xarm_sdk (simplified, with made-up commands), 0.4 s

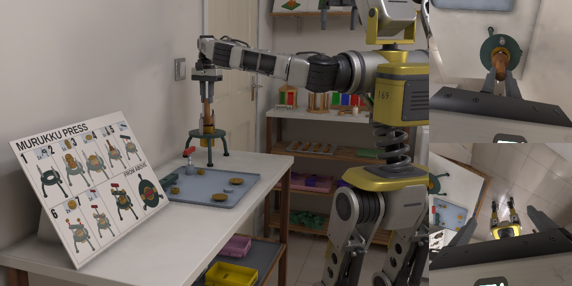R 401 -44 504, 0 0 -100, 0 -100 0, 110. L 542 419 236, 0 0 -100, 74 67 0, 21. Base. Camera -1138 888 486, 93 -28 -23, -29 -96 0
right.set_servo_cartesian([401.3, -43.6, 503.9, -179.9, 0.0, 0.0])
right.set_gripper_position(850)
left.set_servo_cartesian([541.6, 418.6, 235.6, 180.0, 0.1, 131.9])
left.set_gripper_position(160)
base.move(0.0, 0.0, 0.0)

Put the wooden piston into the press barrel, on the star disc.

right.set_servo_cartesian([401.2, -43.6, 503.9, -180.0, 0.0, 0.0])
left.set_servo_cartesian([541.4, 418.8, 230.2, 180.1, 0.0, 132.3])
left.set_gripper_position(0)
base.move(0.0, -0.1, 0.0)
